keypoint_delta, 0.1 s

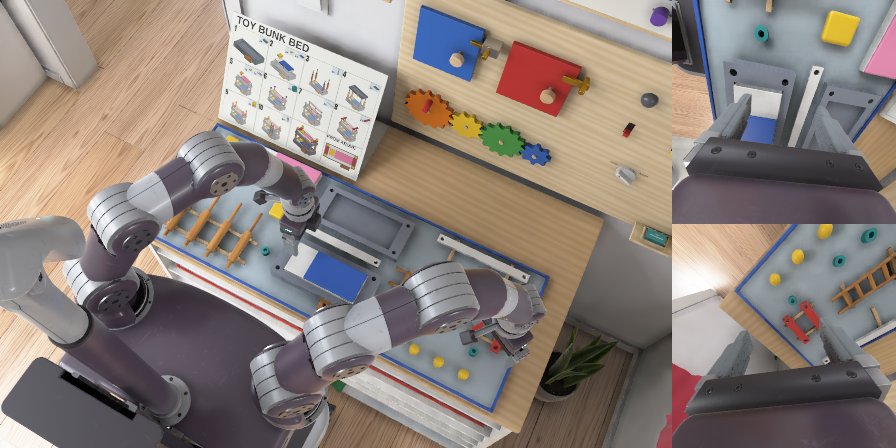R 316 1320 365, 0 100 0, -53 0 85, 94. L -88 1385 637, 0 100 -1, 46 1 89, 87. Base. Camera 2188, -1 90 43, 100 1 0

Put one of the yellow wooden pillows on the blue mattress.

R500500500 L468520553492499490505500513 B500500500
